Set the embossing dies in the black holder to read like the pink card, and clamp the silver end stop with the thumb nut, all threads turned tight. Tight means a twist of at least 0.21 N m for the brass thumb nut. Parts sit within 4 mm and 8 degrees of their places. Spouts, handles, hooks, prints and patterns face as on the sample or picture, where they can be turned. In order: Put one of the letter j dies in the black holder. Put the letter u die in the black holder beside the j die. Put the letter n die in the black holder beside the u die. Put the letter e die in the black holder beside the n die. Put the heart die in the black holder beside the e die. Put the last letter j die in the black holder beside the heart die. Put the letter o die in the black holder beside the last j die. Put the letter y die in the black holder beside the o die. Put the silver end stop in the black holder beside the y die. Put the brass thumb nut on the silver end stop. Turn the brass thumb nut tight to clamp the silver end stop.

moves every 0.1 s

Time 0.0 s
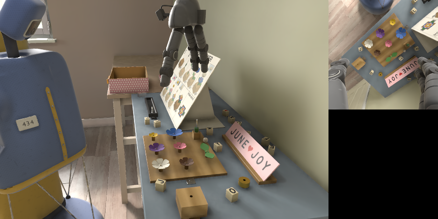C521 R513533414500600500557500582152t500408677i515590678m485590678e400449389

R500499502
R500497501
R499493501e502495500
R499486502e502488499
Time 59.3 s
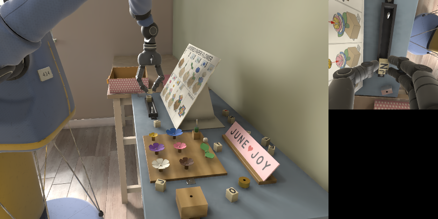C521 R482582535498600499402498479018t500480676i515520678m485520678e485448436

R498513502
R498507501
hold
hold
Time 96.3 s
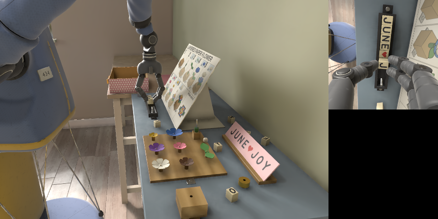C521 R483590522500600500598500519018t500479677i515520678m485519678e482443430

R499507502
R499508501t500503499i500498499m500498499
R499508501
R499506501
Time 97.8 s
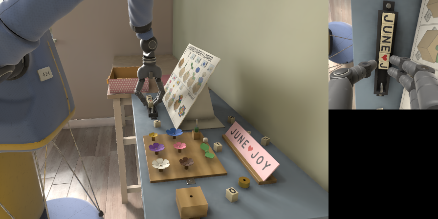C521 R483595522500600500598500519026t500474677i515523678m485522678e484446431

R500498501m500506501
R500494501i500501500m500502500
R499489501i500499500
R499482500m500499500e493490495
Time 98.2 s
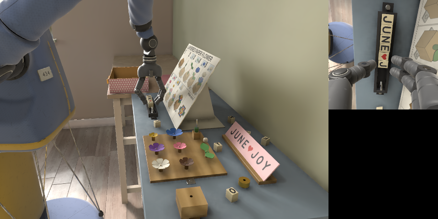C521 R483592522500600500598500519032t500473677i515528678m485527678e483444430

R500476499500501500500e490486492
R502473493500503500500i500499500e489486484
R506474483500505500500
R512477469500508500500
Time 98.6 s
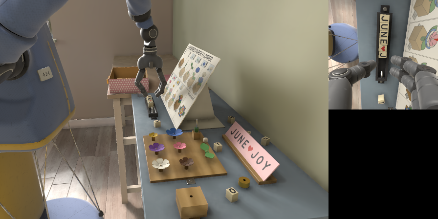C521 R485582518501600500599499514032t500473677i515526678m485527678e478438423

R516482456500511501500
R520490447499513501500e493498449
R522496442499514500500e492501449
R522499441499515500500e492504447
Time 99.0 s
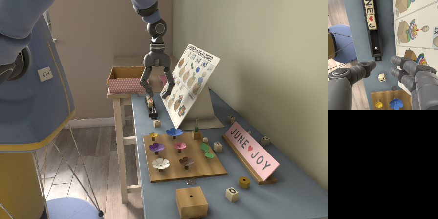C521 R492577498500600501600500498031t500473677i515526678m485527678e474436400

R522499440499515500500e491506448
R522499441499515500500e489507450
R522499440499515500500e487508452
R523499440499515499500e485508454
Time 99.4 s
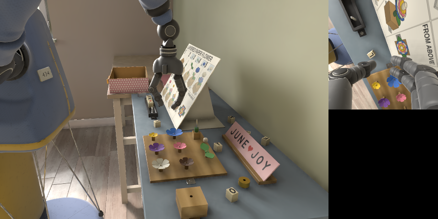C521 R504577468499600501596501472031t500473677i515526678m485527678e468439376

R523499441499515499500e485509457
R523499441498515500500e485510459
R523499441498515500500e484511461
R522499441499515499500e483511463
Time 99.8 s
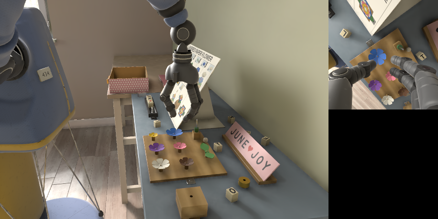C521 R513577444499600501588501453031t500473677i515526678m485527678e461444356

R523498440499516499500e483510466
R523498440498516500500e487517465
R523499441498515500500e493538456
R523500440498515499500e493542456
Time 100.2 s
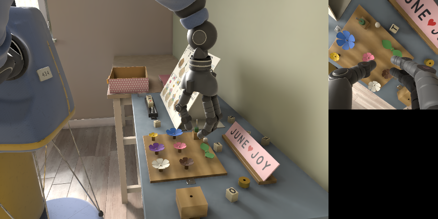C521 R525577414499600501572501431031t500473677i515526678m485527678e454453338

R523500439499515499500e489527468
R523499441499515500500
R522500444498515500500
R520507450498513499500
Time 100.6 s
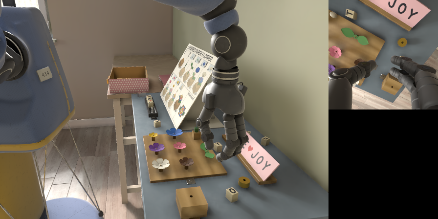C521 R535577387499600501554502416031t500473677i515526678m485527678e449463326

R516512458498510499500e498513490
R511516471498507499500e502511495
R507515485499504499500
R502512495
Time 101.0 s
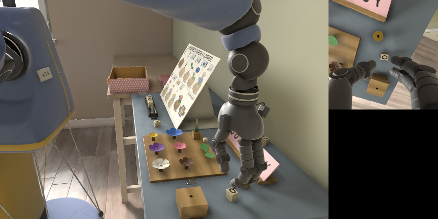C521 R541585373499600501544501410031t500473677i515526678m485527678e448468322

R500508500
R499504502
hold
hold
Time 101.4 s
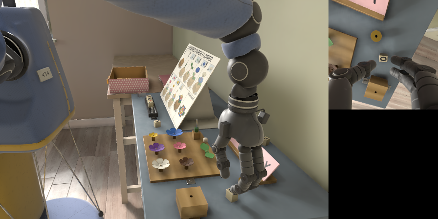C521 R541587372500600500544500410031t500473677i515526678m485527678e449469322

hold
hold
R500501502
R501505503
R502510503
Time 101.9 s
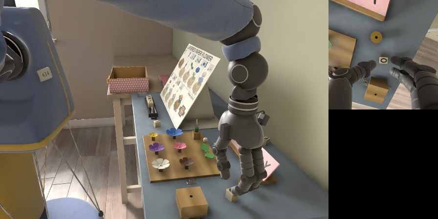C521 R541589373500600500544500410031t500473677i515526678m485527678e450470322

R501512503
R500512502
R499511501e505514496
R499507501e504516494
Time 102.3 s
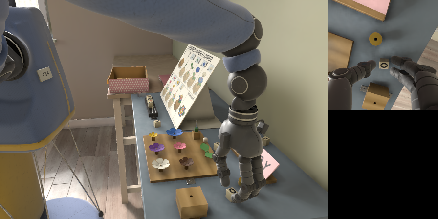C521 R542595374500600500544500410031t500473677i515526678m485527678e452474322

R499504501e503514495
R499500501e502508498
Re502505499
hold
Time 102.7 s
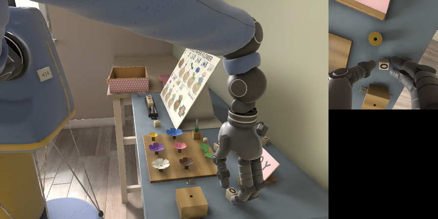C521 R542596374500600500544500410031t500473677i515526678m485527678e452477320

hold
R499500500t500505500i500495500m500495500
hold
Rt500505500i500495500m500495500
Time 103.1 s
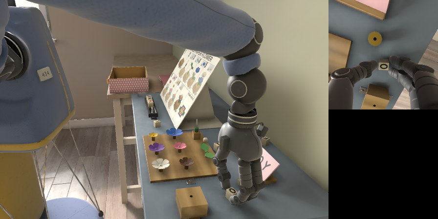C521 R542596373500600500544500410023t500477677i515522678m485523678e452477320

Rt500505500i500494500m500495500
Rt500505500i500495500m500495500
Rt500501500i500494500m500499500
Rt500503499i500498499m500498499
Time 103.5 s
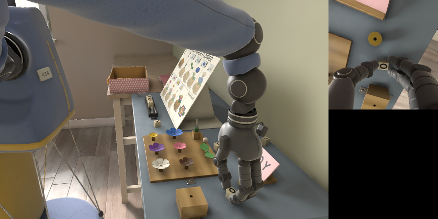C521 R542596373500600500544500410019t500479677i515519679m485521679e452477320

R499499501t500506497i500496498m500495498
R499498501t500505498i500498499m500497499
R499494501i500498499
R499488501
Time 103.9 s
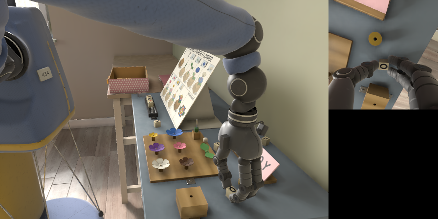C521 R542596374500600500544500410018t500479677i515519679m485520678e452477320

R498481502500501500500i500497499
R498475503
R496471509499503500500m500496499
R493471518499506500500
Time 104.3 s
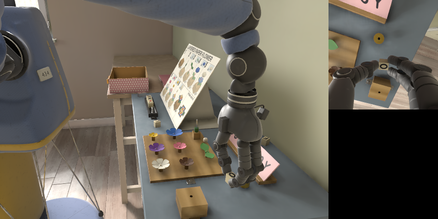C521 R540584376500600500540500409018t500479677i515519678m485520678e450473320

R488474532500511500500e502488509
R483478544500516501500e505487512
R479486553500519501500t500505498i500496498
R477494557500520500500m500496498
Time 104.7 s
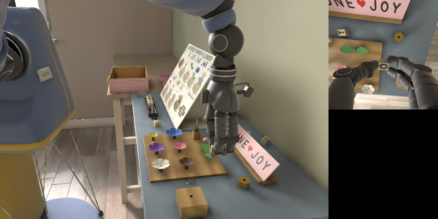C521 R533577396500600499516499401018t500480677i515519678m485520678e452467326

R476498559500521500500e517498516
R476499559501522500500e518496519
R476498560501521500500e520497522
R476498560501521501500e522498524
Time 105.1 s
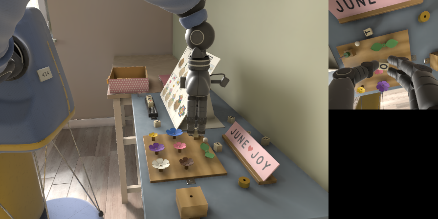C521 R522577422501600499483499401018t500480676i515519678m485520678e460464335

R476499559501522501500e523498527
R477499559501522500500e523498529
R477499560501521500500e524498532
R476499560501521500500e525499535
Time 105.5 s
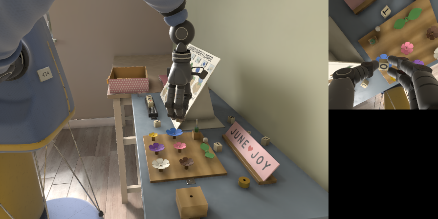C521 R513577445500600499455499410018t500480676i515519678m485520678e471462350

R476499560501521500500e524499537
R476499560501522500500e523499540
R476499560501522501500e523500542
R476499559501521501500e522501544
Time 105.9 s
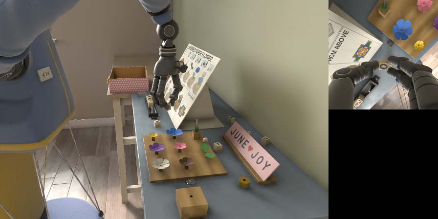C521 R501577474500600499426499433018t500480676i515519678m485520678e481460370

R476499559501521500500e520501546
R476499559501521500500e519502549
R477500559501521500500e517504550
R477502557501521500500e515506551
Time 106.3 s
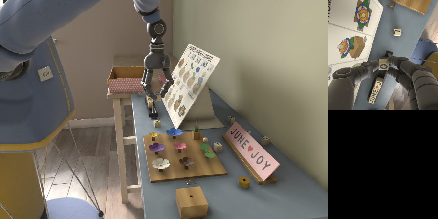C521 R491577500500600499408500461018t500480676i515519678m485520678e489459394

R479507551501519500500e514509546
R483511542501515500500e513512539
R488515528501510500500e511514527
R493516516501506500500
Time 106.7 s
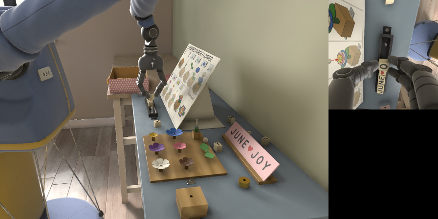C521 R485583516500600499402500480018t500480676i515519678m485520678e495463413

R497513507
R499508502
R499504500
hold
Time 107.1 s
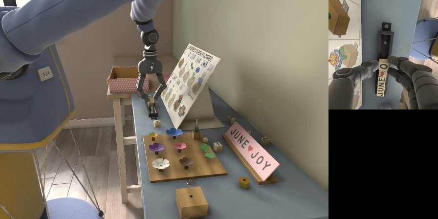C521 R484587517500600500402500481018t500480676i515519678m485520678e496466415

R499499501
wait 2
R499501501t500504499i500497500
R499502500i500498500m500497500
R499504500500499500500t500503499
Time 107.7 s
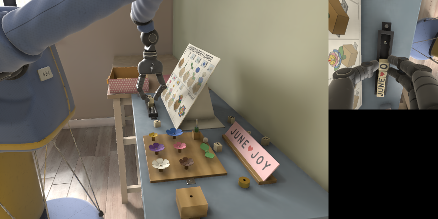C521 R484587517500600500402500481018t500479677i515519678m485520678e497467414

R499505501
R499507502m500497499
R499507502
R499507502
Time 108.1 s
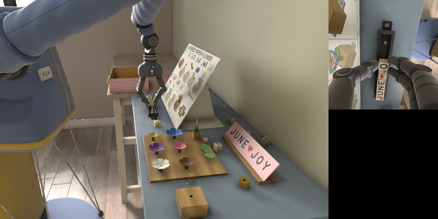C521 R484591517500600500402500480018t500479677i515519678m485520679e498469415

R499506502t500503499
R499507501
R499507501
R499505501
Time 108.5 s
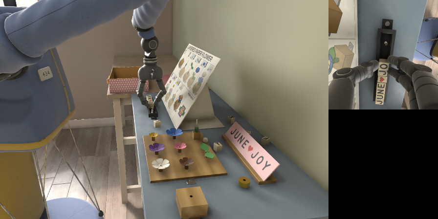C521 R484594517500600500402500480018t500479677i515519678m485520678e499471416

R500503501
R500502501
hold
hold
R500501501t500501500i500499500m500499500
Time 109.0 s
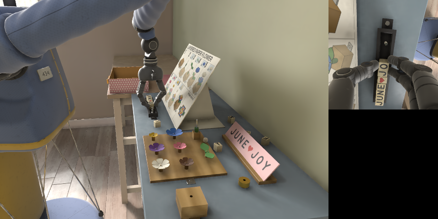C521 R484595517500600500402500480018t500479677i515519678m485520678e499472416

Rt500499500i500499500m500499500
R499500501t500498500i500501500m500501500
R499499501t500497500i500503500m500503500
Rt500497500i500505500m500504500
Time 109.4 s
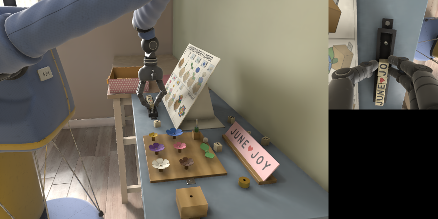C521 R484595517500600500402500480021t500477677i515520678m485521678e499472416

Ri500504500
Ri500503500m500503500
Ri500502500
R499498500m500501500
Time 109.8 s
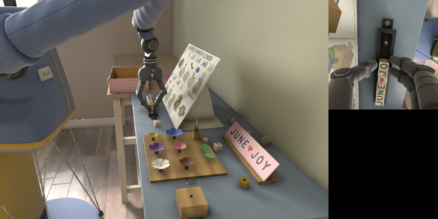C521 R484595517500600500402500480027t500475677i515524678m485525678e499472416

R500495500m500499500
R502487496e495491493
R505480491t500499500
R510475479
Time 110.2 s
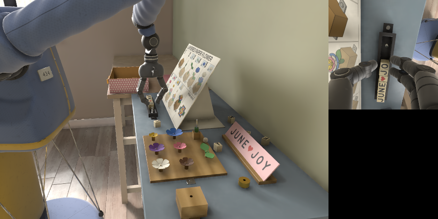C521 R485591516500600500402500480027t500475677i515525678m485525678e497468413

R517474468
R523475458499503500500
R525478452499508501500e485491449
R527480449499519501500e484495448
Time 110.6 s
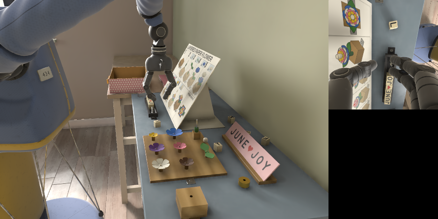C521 R494580500500600500401500484028t500474677i515525678m485524678e491463392

R527483448499530500500e484500450
R528485448498540500500e485504452
R528486448498546500500e485506456
R529488448498549500500e485507459
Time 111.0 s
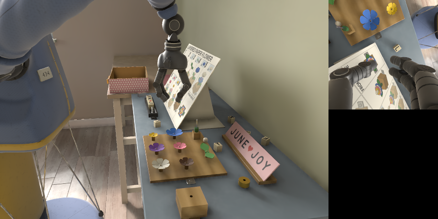C521 R508572473499600500409499542028t500474677i515525678m485524678e484464370

R530488449498549500500e484503465
R534490454497548500500e478482480
R539492460497547500500e474462498
R547493468497547499500e487476506
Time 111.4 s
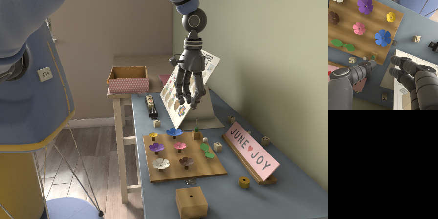C521 R524568452497600499463500593028t500474677i515525678m485524678e474456360

R554497476497546499500e501490514
R558505487498538499500e513499525
R560509499498528499500e523509531
R559514508498517499500e530518536
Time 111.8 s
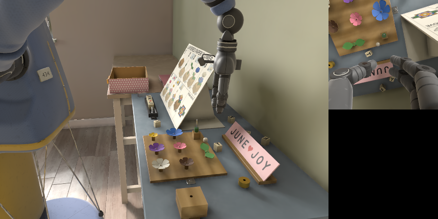C521 R549569445496600498521503598028t500474677i515525678m485524678e478455370

R556518513499507498500e530521539
R548524515e528524537
R539528514e525525532
R525527511e520524521
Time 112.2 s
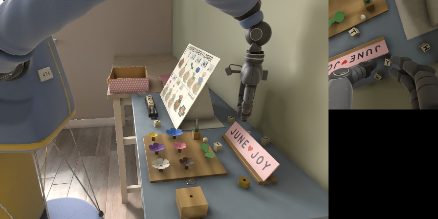C521 R572579450496600498528503596028t500474677i515525678m485524678e490464386

R512524507e515525507
R504516504e510521500
R500508502
hold
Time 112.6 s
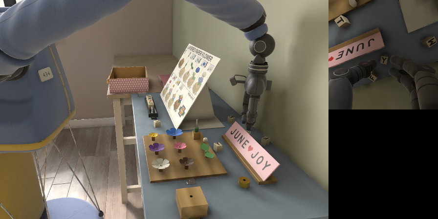C521 R575587451497600498527503596028t500474677i515525678m485524678e494471387

hold
hold
hold
R499503501
